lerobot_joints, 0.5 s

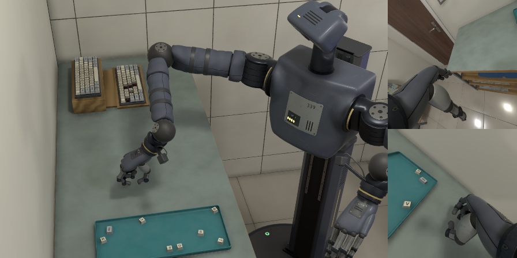R joints 101 58 -117 109 51 -74 99, 556 -332 57, 0 0 -100, 80 -60 1, 9, tips 18 30 106, 18 64 108, 7 44 74, -10 40 66, -22 39 59. L joints 76 83 -56 125 76 -80 41, 460 350 224, 0 0 -100, -100 0 0, 96, tips 15 12 123, 21 -106 124, 4 -106 125, -13 -107 122, -28 -104 102. Torso joints 682. Base. Camera 1396 694 1284, -59 -54 -61, -68 74 1
{"right_j1.pos": 101.2, "right_j2.pos": 57.7, "right_j3.pos": -117.0, "right_j4.pos": 109.4, "right_j5.pos": 50.8, "right_j6.pos": -73.7, "right_j7.pos": 99.2, "right_grip.pos": 9, "right_thumb_x.pos": 17.7, "right_thumb_y.pos": 30.2, "right_thumb_z.pos": 106.5, "right_index_x.pos": 18.1, "right_index_y.pos": 64.3, "right_index_z.pos": 108.2, "right_middle_x.pos": 6.5, "right_middle_y.pos": 43.9, "right_middle_z.pos": 73.7, "right_ring_x.pos": -10.2, "right_ring_y.pos": 40.4, "right_ring_z.pos": 65.9, "right_little_x.pos": -21.6, "right_little_y.pos": 39.1, "right_little_z.pos": 59.2, "left_j1.pos": 76.2, "left_j2.pos": 83.2, "left_j3.pos": -55.5, "left_j4.pos": 124.8, "left_j5.pos": 76.3, "left_j6.pos": -79.9, "left_j7.pos": 41.0, "left_grip.pos": 100, "left_thumb_x.pos": 15.1, "left_thumb_y.pos": 12.0, "left_thumb_z.pos": 123.1, "left_index_x.pos": 21.1, "left_index_y.pos": -105.7, "left_index_z.pos": 124.2, "left_middle_x.pos": 4.0, "left_middle_y.pos": -106.2, "left_middle_z.pos": 125.3, "left_ring_x.pos": -12.5, "left_ring_y.pos": -106.9, "left_ring_z.pos": 121.5, "left_little_x.pos": -28.1, "left_little_y.pos": -104.4, "left_little_z.pos": 102.2, "t1.pos": 681.9, "forward.pos": 0.0, "left.pos": 0.0, "turn_left.pos": 0.0}

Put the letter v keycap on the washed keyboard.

{"right_j1.pos": 96.9, "right_j2.pos": 43.9, "right_j3.pos": -116.7, "right_j4.pos": 98.2, "right_j5.pos": 51.0, "right_j6.pos": -62.1, "right_j7.pos": 91.4, "right_grip.pos": 9, "right_thumb_x.pos": 17.8, "right_thumb_y.pos": 30.0, "right_thumb_z.pos": 106.5, "right_index_x.pos": 18.1, "right_index_y.pos": 64.3, "right_index_z.pos": 108.2, "right_middle_x.pos": 6.5, "right_middle_y.pos": 43.9, "right_middle_z.pos": 73.5, "right_ring_x.pos": -10.3, "right_ring_y.pos": 40.4, "right_ring_z.pos": 65.2, "right_little_x.pos": -20.9, "right_little_y.pos": 39.2, "right_little_z.pos": 59.1, "left_j1.pos": 76.6, "left_j2.pos": 83.2, "left_j3.pos": -55.8, "left_j4.pos": 124.8, "left_j5.pos": 76.4, "left_j6.pos": -80.0, "left_j7.pos": 41.1, "left_grip.pos": 100, "left_thumb_x.pos": 15.1, "left_thumb_y.pos": 12.0, "left_thumb_z.pos": 123.1, "left_index_x.pos": 21.1, "left_index_y.pos": -105.7, "left_index_z.pos": 124.2, "left_middle_x.pos": 4.0, "left_middle_y.pos": -106.2, "left_middle_z.pos": 125.3, "left_ring_x.pos": -12.5, "left_ring_y.pos": -106.9, "left_ring_z.pos": 121.5, "left_little_x.pos": -28.1, "left_little_y.pos": -104.4, "left_little_z.pos": 102.2, "t1.pos": 680.8, "forward.pos": 0.0, "left.pos": 0.0, "turn_left.pos": 0.0}
